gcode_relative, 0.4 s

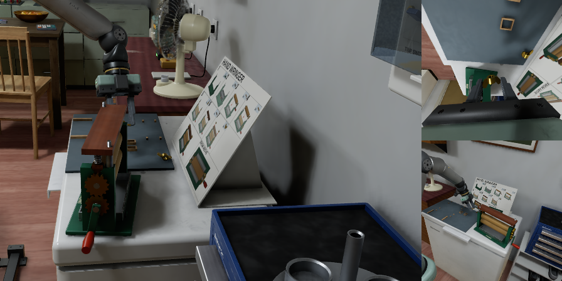R 550 -41 122, 8 -48 -87, 98 19 -1, 40. Base. Camera 489 -1316 563, 21 91 -36, 98 -21 6

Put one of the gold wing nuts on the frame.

G91 G1 X-9.8 Y-23.5 Z74.5 A-30.6 B-5.6 C1.2 S33.6
